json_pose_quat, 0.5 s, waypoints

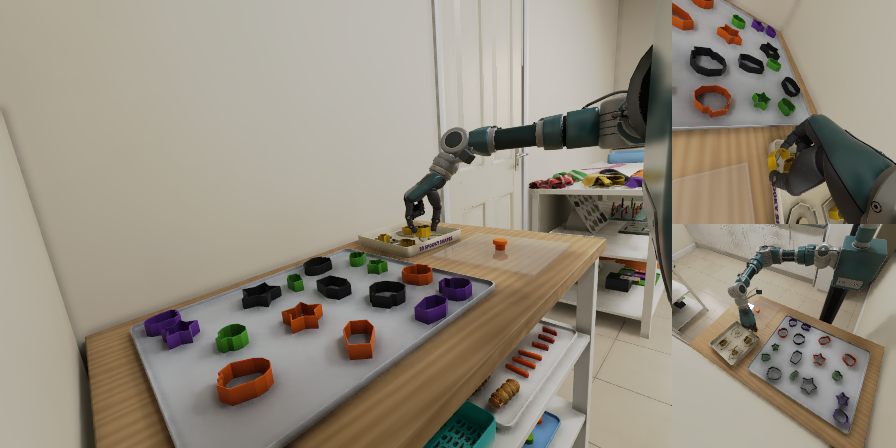R 500 -426 939, 0 1 -100, 76 65 0, 21, tips 15 20 125, 15 68 125, 7 45 63, -11 42 56, -22 42 51. Base. Camera 128 314 1147, 65 -73 -21, -75 -65 -12
{"arm": {"position": [0.500, -0.426, 0.939], "rotation": [0.004, -0.417, -0.909, -0.004], "gripper": 0.021, "thumb": [0.015, 0.020, 0.125], "index": [0.015, 0.068, 0.125], "middle": [0.007, 0.045, 0.063], "ring": [-0.011, 0.042, 0.056], "little": [-0.022, 0.042, 0.051]}, "base": [0.000, 0.000, 0.000]}

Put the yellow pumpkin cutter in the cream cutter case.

{"arm": {"position": [0.525, -0.539, 0.936], "rotation": [0.001, -0.441, -0.898, -0.003], "gripper": 0.006, "thumb": [0.016, 0.033, 0.122], "index": [0.017, 0.056, 0.123], "ring": [-0.010, 0.042, 0.056], "little": [-0.021, 0.041, 0.051]}}
